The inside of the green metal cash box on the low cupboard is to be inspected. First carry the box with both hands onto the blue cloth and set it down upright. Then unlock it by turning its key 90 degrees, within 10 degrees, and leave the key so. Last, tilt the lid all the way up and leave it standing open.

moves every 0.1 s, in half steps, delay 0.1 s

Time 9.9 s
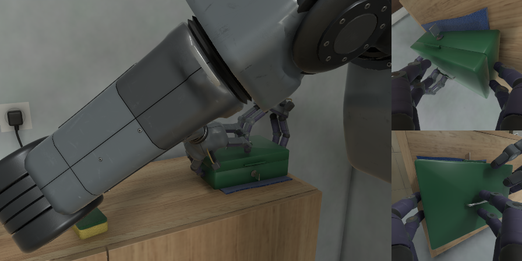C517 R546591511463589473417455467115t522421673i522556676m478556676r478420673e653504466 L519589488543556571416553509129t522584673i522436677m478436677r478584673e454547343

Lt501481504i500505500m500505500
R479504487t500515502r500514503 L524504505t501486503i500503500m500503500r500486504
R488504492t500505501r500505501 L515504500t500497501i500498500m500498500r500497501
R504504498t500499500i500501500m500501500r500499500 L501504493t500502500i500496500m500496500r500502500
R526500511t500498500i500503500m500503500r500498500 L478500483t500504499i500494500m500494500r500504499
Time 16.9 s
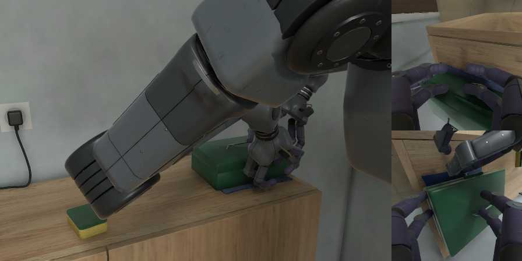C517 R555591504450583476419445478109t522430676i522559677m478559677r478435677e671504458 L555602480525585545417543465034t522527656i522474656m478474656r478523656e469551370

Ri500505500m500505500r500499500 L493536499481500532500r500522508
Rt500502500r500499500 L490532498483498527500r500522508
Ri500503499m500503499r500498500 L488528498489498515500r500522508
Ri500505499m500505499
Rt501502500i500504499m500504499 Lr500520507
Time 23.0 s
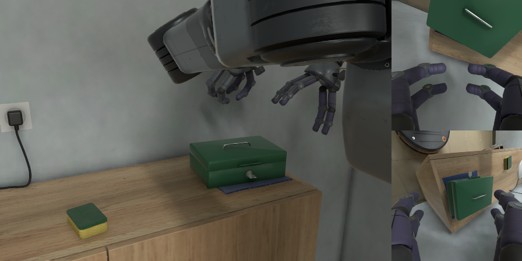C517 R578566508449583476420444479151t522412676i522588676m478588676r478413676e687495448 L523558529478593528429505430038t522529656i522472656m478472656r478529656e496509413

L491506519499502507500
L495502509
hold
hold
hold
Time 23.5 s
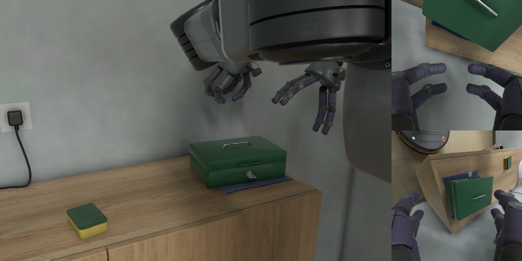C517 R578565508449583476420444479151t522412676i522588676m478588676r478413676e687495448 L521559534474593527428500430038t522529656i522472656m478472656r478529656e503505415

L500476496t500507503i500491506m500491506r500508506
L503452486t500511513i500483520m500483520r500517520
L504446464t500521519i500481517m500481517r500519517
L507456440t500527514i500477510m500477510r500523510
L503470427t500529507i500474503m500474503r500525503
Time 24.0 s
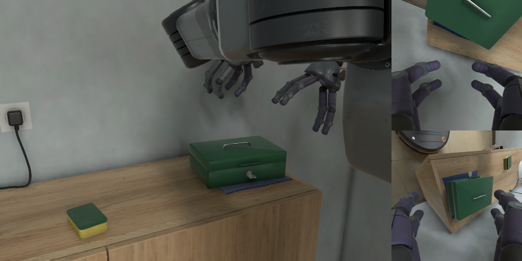C517 R578566508449582476420444479151t522412676i522588676m478588676r478413676e687495448 L522551530474592527428500430068t522542669i522455673m478455673r478546673e498504414

L499482420t500527501i500472501m500472501r500528501
L494494415t500522501i500474501m500474501r500527500
L490500415i500482499m500482499r500518499
L482502418t500507500i500491500m500491500
L478504423t500505499
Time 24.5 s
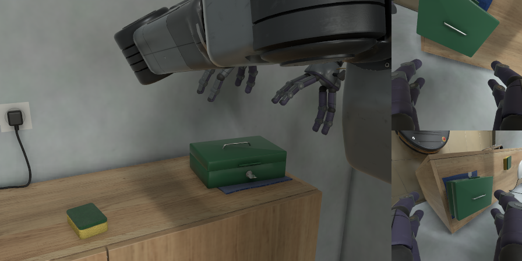C517 R578566508449582476420444479151t522412676i522588676m478588676r478413676e687495448 L521546508474592528428501430149t522583677i522415676m478415676r478585676e479510405

L481504434
L484504448
L491502473
L497502493
hold
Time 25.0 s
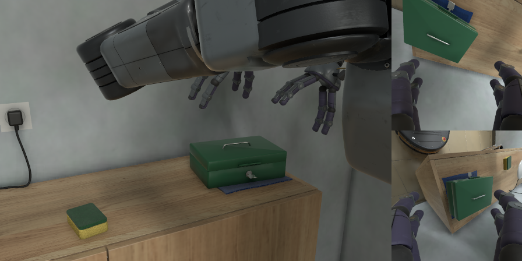C517 R578565508449583476420444479151t522412676i522588676m478588676r478413676e687495448 L516547492474592528428501430151t522588676i522412676m478412676r478587676e468514396

hold
L502502490t500495500i500505499m500505499r500495500
L507506482500502500500t500487500i500512499m500512499r500487500
L509510475500504500500t500488500r500488500e493518488
L509514470500504500500t500491500i500511500m500511500r500488500
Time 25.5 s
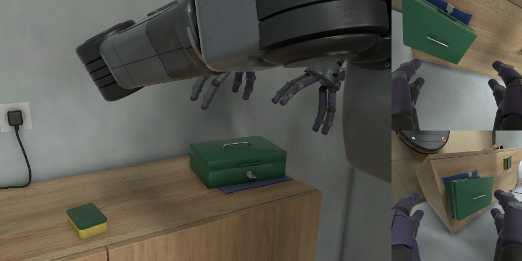C517 R578565508449583476420444479151t522412676i522588676m478588676r478413676e687495448 L517548491474593527428500431143t522581676i522419676m478419676r478581676e467515395

L512516471500506500500t500495500i500512500m500512500r500488500
L514516472500506500500t500495500i500513500m500513500r500488500
L513518470500506500500t500494500i500512500m500512500r500488500
L514520472t500493500i500512500m500512500r500488500
L515520474500506500500t500492500i500513500m500513500r500488500
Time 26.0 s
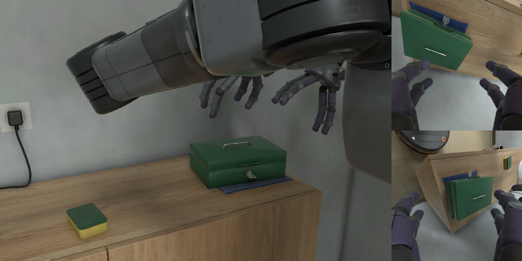C517 R578565508449583476420444479151t522412676i522588676m478588676r478413676e687496448 L520552482475592529424500435112t522569676i522438676m478438676r478561676e464519391

L516522476500506500500t500491500i500512500m500512500r500488500
L516524476498506501500t500491500i500512495m500512495r500488494
L517524478498506501500t500491500i500512489m500512489r500488488
L516524480500506500500t500491499i500514481m500514481r500487481
L516526480499506498500t500490499i500512486m500512486r500489486
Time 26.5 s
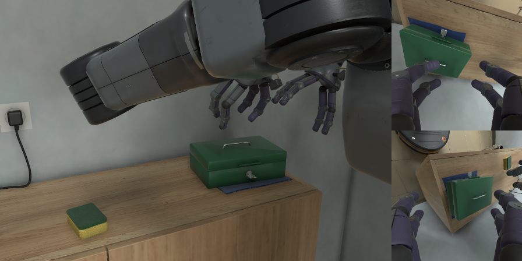C517 R578565508449583476420444479151t522412676i522588676m478588676r478413676e687496448 L525559476476592530421500439078t522555676i522458670m478458670r478541670e463523388

L516528480499506498500t500488491i500504492m500504492r500497493
L514528483500506500500t500488486i500502498m500502498r500497498
L515528485500506500500t500488482i500503499m500503499r500497499
L516528487500506500500t500490490i500501499m500501499r500499499
L517530488500506500500t500495502i500509497m500509497r500492497
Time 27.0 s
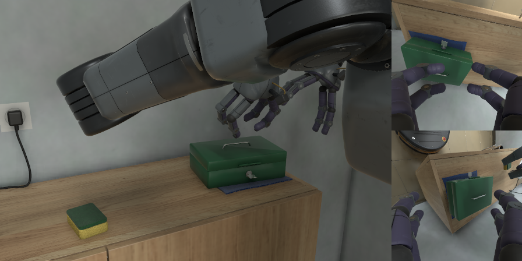C517 R578565508449583476420444479151t522412676i522588676m478588676r478413676e687496448 L529566471479592532417500444047t522535661i522469656m478469656r478530656e462526385

L517530488500506500500t500505505i500501500m500501500r500499500
L515530489500506500500t500501497
L514532492502506499500t500498494
L515532494502506499500t500496496
L515532494501506502500
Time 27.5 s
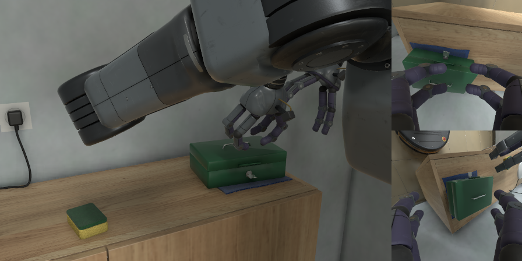C517 R578565508449583476420444479151t522412676i522588676m478588676r478413676e687496448 L534575468481592533414500449041t522532657i522472656m478472656r478528655e463530383

L514534496501506502500t500498499
L512534497500506500500
L513532499500506500500
L511532500502508499500
L512534502502508499500
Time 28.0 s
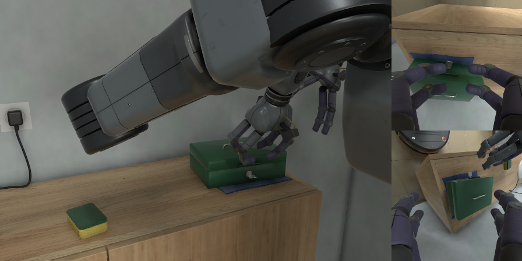C517 R578565508449583476420444479151t522412676i522588676m478588676r478413676e687496448 L538584467482592535411500454038t522529656i522472656m478472656r478528655e464533382

L510534502500506500500
L509534505500506500500
L508534508503508501500
L504534509503508501500
L500534511500508500500
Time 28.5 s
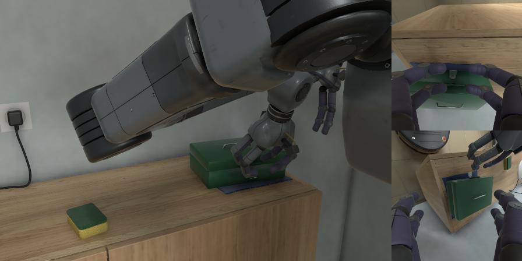C517 R578566508449583476420444479151t522412676i522588676m478588676r478413676e687496448 L540594469484592537408500460038t522529656i522472656m478472656r478528655e465536381

L500532515500508500500
L498528516503508501500e501500502
L499522513503506501500
L498516510502504499500
L498508505
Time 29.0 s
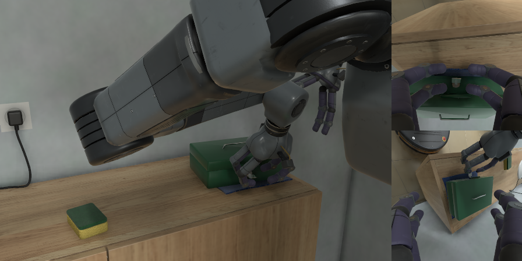C517 R578566508449583476420444479151t522412676i522588676m478588676r478413676e687496448 L540602473485591539406499467038t522529656i522472656m478472656r478528655e466538381

L498502501500502500500
hold
hold
L498502510
L495506519500498500500
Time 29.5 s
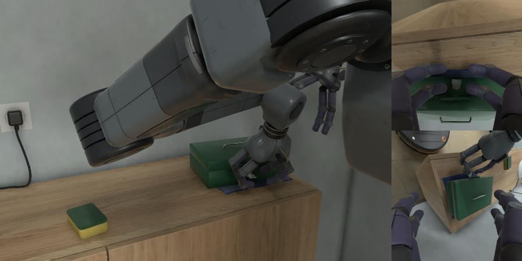C517 R578565508449583476420444479151t522412676i522588676m478588676r478413676e687496448 L540604473486591539405500468038t522529656i522472656m478472656r478528655e466538381

L495506519
L496504517
L496500510
L498494505
L498490501
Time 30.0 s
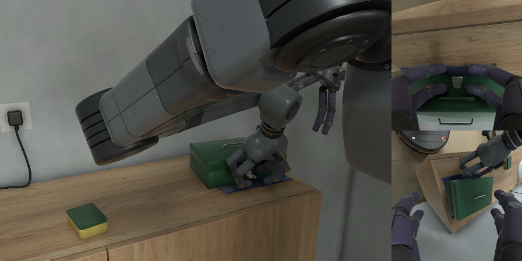C517 R578566508449583476420444479151t522412676i522588676m478588676r478413676e687496448 L539605478486591539405499467038t522529656i522472656m478472656r478528655e468538383

L500486500
L500482500
L500482500
L500488500
hold
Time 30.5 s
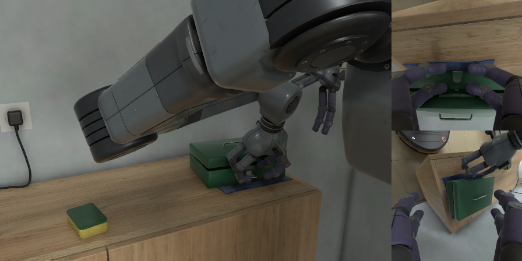C517 R578566508449583476420444479151t522412676i522588676m478588676r478413676e687496448 L539601478486591539405500467038t522529656i522472656m478471656r478529656e467537383

hold
hold
L498482501502506499500
L495464504504510494500
L495450509506512489500
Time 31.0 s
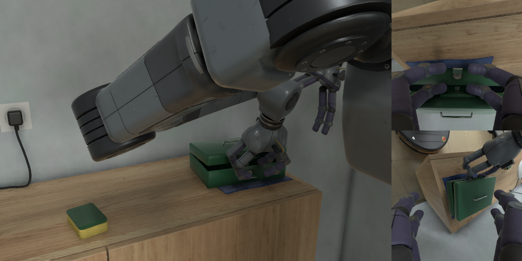C517 R578566508449583476420444479151t522412676i522588676m478588676r478413676e687496448 L539598479488591540405501470038t522529656i522472656m478471656r478529656e467536383

L494440511507514486500
L492432517508510479500
L491430524510504472500e471486473
L491434530510496472500
L491436534510488472500
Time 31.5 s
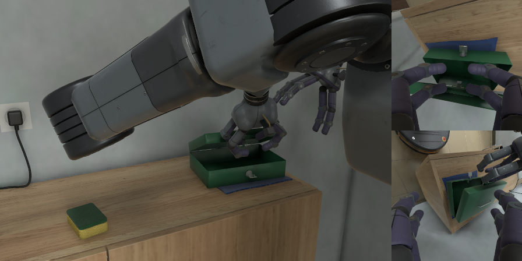C517 R578566508449583476420444479151t522412676i522588676m478588676r478413676e687496448 L538581483508588547405521477038t522529656i522472656m478471656r478529656e459533377

L489442541506478473500
L489446546504472479500
L489452550500470489500
L487458556497468497500
L486464558494470507500
